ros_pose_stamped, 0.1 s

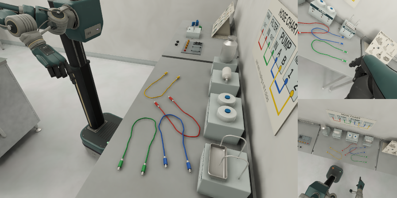R 331 -404 302, 0 1 -100, 100 0 0, 72, tips 15 -12 123, 15 105 124, 6 44 74, -10 40 66, -21 39 61. Base. Camera 936 -753 687, -39 66 -64, 87 50 -2
pose: {position: {x: 0.3309, y: -0.4044, z: 0.3017}, orientation: {x: -0.707, y: -0.707, z: -0.003, w: 0.001}}
gripper: {position: 0.0719}
thumb: {thumb_x: 0.0151, thumb_y: -0.0123, thumb_z: 0.1230}
index: {index_x: 0.0151, index_y: 0.1054, index_z: 0.1237}
middle: {middle_x: 0.0062, middle_y: 0.0438, middle_z: 0.0742}
ring: {ring_x: -0.0098, ring_y: 0.0399, ring_z: 0.0659}
little: {little_x: -0.0208, little_y: 0.0386, little_z: 0.0606}
base: {forward: 0.0000, left: 0.0000, turn_left: 0.000}

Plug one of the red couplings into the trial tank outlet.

pose: {position: {x: 0.3327, y: -0.4014, z: 0.3021}, orientation: {x: -0.707, y: -0.707, z: -0.002, w: 0.001}}
gripper: {position: 0.0716}
thumb: {thumb_x: 0.0149, thumb_y: -0.0120, thumb_z: 0.1231}
index: {index_x: 0.0155, index_y: 0.1057, index_z: 0.1242}
middle: {middle_x: 0.0066, middle_y: 0.0438, middle_z: 0.0739}
ring: {ring_x: -0.0099, ring_y: 0.0400, ring_z: 0.0658}
little: {little_x: -0.0208, little_y: 0.0386, little_z: 0.0597}
base: {forward: 0.0156, left: 0.0363, turn_left: 0.027}
